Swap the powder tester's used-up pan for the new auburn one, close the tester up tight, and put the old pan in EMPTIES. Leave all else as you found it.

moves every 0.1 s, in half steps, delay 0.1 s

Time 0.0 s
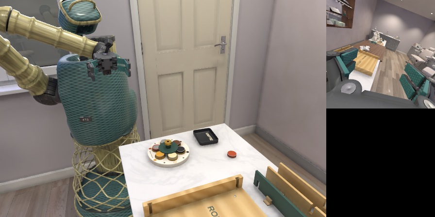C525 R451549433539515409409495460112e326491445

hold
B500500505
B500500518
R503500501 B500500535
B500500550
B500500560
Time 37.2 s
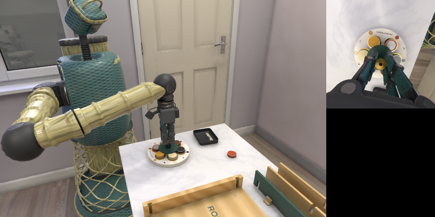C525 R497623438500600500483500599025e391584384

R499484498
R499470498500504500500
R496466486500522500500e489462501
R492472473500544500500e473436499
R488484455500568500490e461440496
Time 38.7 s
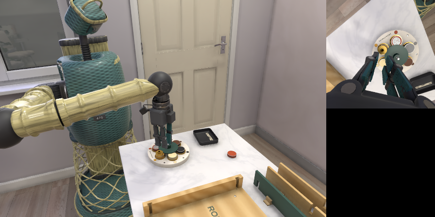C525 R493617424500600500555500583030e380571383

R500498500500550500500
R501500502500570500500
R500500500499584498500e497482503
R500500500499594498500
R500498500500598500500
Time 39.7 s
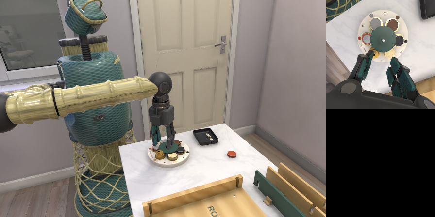C525 R492617424500600500585500447046e379560385

R501498502500598500500e497472508
R500498500499598498500
R500500500500598500500
R501500502500598500500
R500500500499598498500
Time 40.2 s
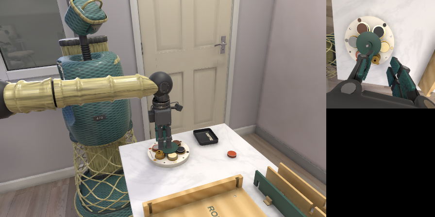C525 R493617425499600500508500400046e379551388

R499498498499598498500e497468512
R500498500500598500500
R501500502500600500500
R499500503500600500500
R498498501499598498500
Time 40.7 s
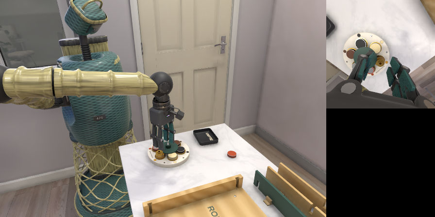C525 R493617425499600500424499435046e379541392

R500498500499598498500
R501500502502598499500e503462521
R500500500502596499500
R497502499502594499500
R487512500513578494500
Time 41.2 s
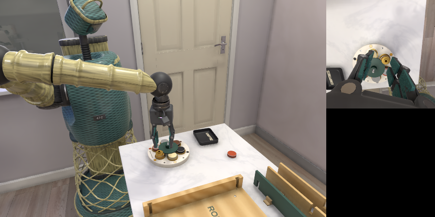C525 R492617424500600501402500521046e379529398

R475522498522556486500
R468528493527538481500
R470526496527528483500
R478520499523520487500
R484514499516512491500
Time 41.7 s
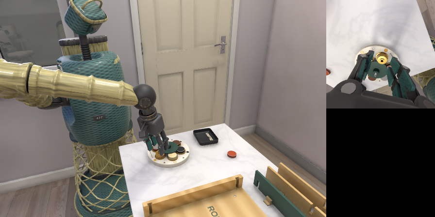C525 R486623424516597518421501561046e365532393

R491508500509506496500e473526484
R496504500505504497500
hold
hold
hold
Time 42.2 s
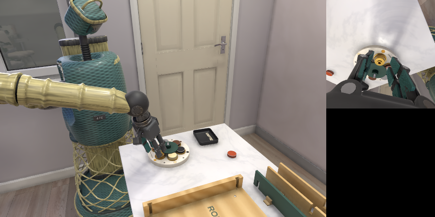C525 R484625424520595523424500565046e358538390

hold
R500514500500500500496
R503526501
R503530501
R503526501
R501516502
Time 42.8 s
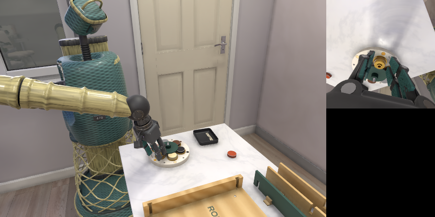C525 R484629424520595524424500565042e359539389

hold
hold
R500498500500502500478
hold
hold
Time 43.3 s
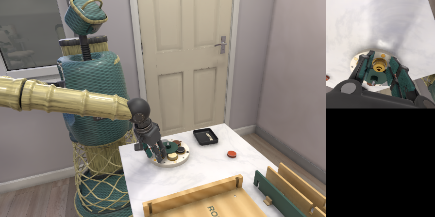C525 R485631424521595523425500566042e360540389

hold
hold
hold
R500484500
R499466498500496500500
R497456495493482499500
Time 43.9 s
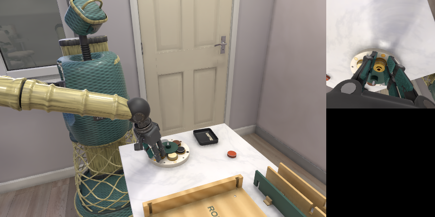C525 R485630424521595523425500566029e360539389

R498460490488466499500
R497474484481444498500
R495488476474424496500
R492494473473416499500
R495494474476414500500e514520492
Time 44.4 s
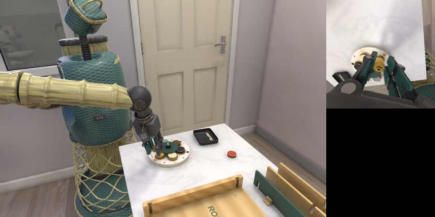C525 R483622420514597517405509529029e360539389

R495494474477414502500e514522492
R494496472478414504500e514514496
R493498475480420505500
R495498476479430503500
R496500478475452494500
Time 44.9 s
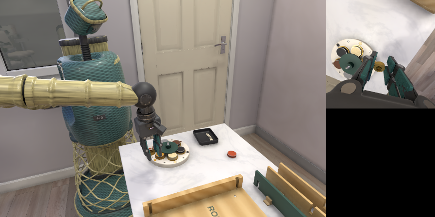C525 R481621413504600503413505450029e363543388

R498504481470474483500
R496508482469490475500
R498510481469498470500
R499510483470500468500e463490501
R500508485470500468500e467496500
